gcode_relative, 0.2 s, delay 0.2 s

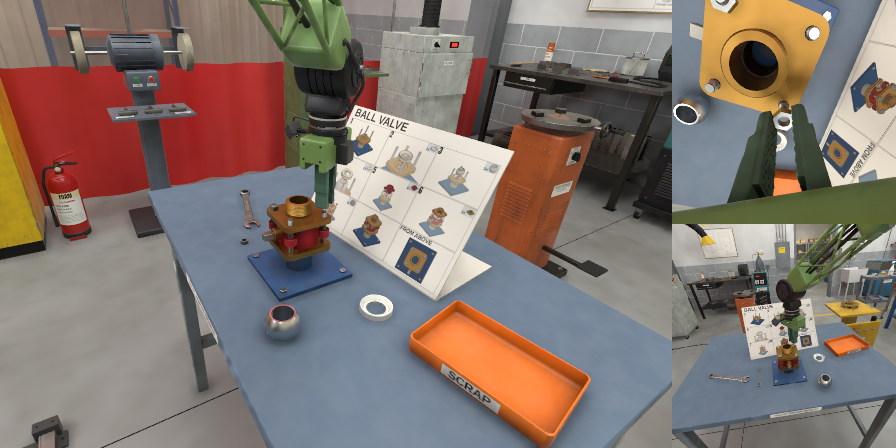R 968 120 148, 0 0 -100, 100 6 0, 16. Base. Camera 394 -186 466, 79 39 -48, 46 -89 5

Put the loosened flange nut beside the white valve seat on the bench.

G91 G1 X-19.0 Y-15.1 Z-0.7 A0.0 B-0.2 C-14.3 S12.6
